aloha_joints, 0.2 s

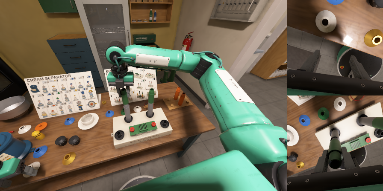R joints 98 22 -82 102 -81 99 -83, 521 -20 284, 0 -1 -100, -26 -97 1, 32. L joints 106 101 -118 135 79 -83 44, 327 453 95, 0 0 -100, 17 -99 0, 74. Torso joints 548. Base. Head -15 42. Camera 135 -19 615, 72 -19 -67, -26 -97 0
[1.845, 1.770, -2.060, 2.355, 1.379, -1.456, 0.777, 0.68, 1.705, 0.376, -1.427, 1.784, -1.414, 1.735, -1.454, 0.29, 0.548, 0.000, 0.000, 0.000, -0.262, 0.733]

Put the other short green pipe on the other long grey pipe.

[1.845, 1.770, -2.060, 2.355, 1.379, -1.456, 0.776, 0.68, 1.690, 0.378, -1.437, 1.791, -1.429, 1.722, -1.452, 0.22, 0.548, 0.000, 0.000, 0.000, -0.261, 0.733]
